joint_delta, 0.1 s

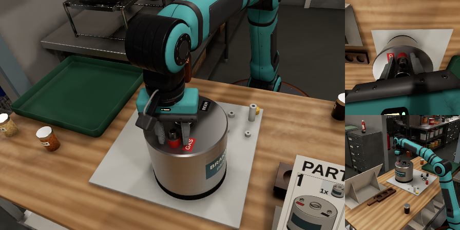R joints -3 18 65 0 96 157, 833 47 220, 0 0 -100, 44 -90 0, 41. Base. Camera 1112 295 652, -54 -47 -70, -57 82 -11

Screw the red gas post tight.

R500500500500500504501 B500500500
